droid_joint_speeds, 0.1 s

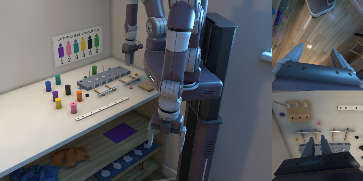R joints 74 32 29 115 3 4 -30, 142 -474 964, 0 0 -100, 74 67 0, 24. L joints 60 13 29 128 0 11 -1, 182 402 1038, 0 -1 -100, -87 50 0, 94. Torso joints 849. Base. Camera 471 1184 1704, -19 -85 -48, -98 20 4

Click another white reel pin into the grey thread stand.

[0.61, -0.43, 0.50, 0.37, 0.16, -0.51, -0.93, 0.74, 0.00, 0.00, 0.00, 0.00, 0.00, 0.00, -0.01, 0.00, 0.000, 0.000, 0.000, 0.00]
